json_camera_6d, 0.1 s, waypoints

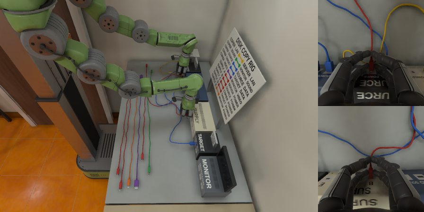R 150 47 1039, -7 63 77, -1 -77 64, 0, tips 19 -4 146, 18 5 148, -18 9 145, -18 -12 146. L 147 -234 1267, -17 62 76, -1 -78 63, 0, tips 18 6 144, 18 -8 146, -18 -10 147, -18 13 147. Base. Camera 1677, 2 -63 -77
{"right": {"position": [0.150, 0.047, 1.039], "rotation": [-0.997, -0.040, -0.062, -0.009, -0.772, 0.636], "gripper": 0.000, "thumb": [0.019, -0.004, 0.146], "index": [0.018, 0.005, 0.148], "middle": [-0.018, 0.009, 0.145], "ring": [-0.018, -0.012, 0.146]}, "left": {"position": [0.147, -0.234, 1.267], "rotation": [-0.986, -0.099, -0.135, -0.008, -0.775, 0.632], "gripper": 0.000, "thumb": [0.018, 0.006, 0.144], "index": [0.018, -0.008, 0.146], "middle": [-0.018, -0.010, 0.147], "ring": [-0.018, 0.013, 0.147]}, "base": [0.000, 0.000, 0.000]}

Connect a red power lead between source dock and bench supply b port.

{"right": {"position": [0.151, 0.048, 1.040], "rotation": [-0.997, -0.031, -0.075, -0.023, -0.776, 0.630], "gripper": 0.000, "thumb": [0.019, 0.029, 0.121], "index": [0.018, -0.043, 0.105], "middle": [-0.018, -0.034, 0.110], "ring": [-0.018, 0.034, 0.111]}, "left": {"position": [0.150, -0.235, 1.267], "rotation": [-0.988, -0.095, -0.120, -0.002, -0.777, 0.630], "gripper": 0.001, "thumb": [0.018, 0.005, 0.143], "index": [0.018, -0.006, 0.146], "middle": [-0.018, -0.004, 0.145], "ring": [-0.018, 0.007, 0.144]}, "base": [0.000, 0.000, 0.000]}
